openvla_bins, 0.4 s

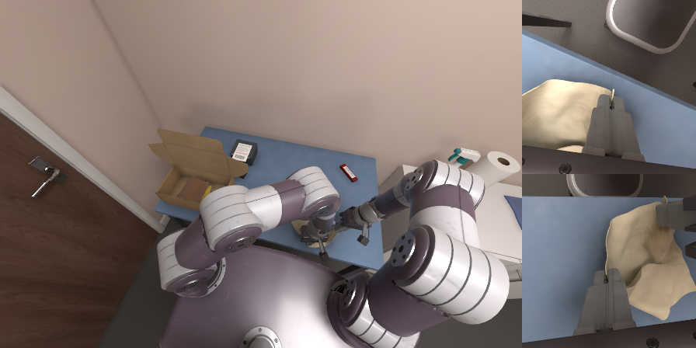R 311 218 796, -31 52 79, -95 -24 -21, 3. L 196 276 813, 1 57 82, -100 -1 2, 3. Base. Camera 1674, 0 -57 -82

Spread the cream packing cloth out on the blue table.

128 128 128 128 128 128 13 128 126 127 128 128 128 13 128 128 128
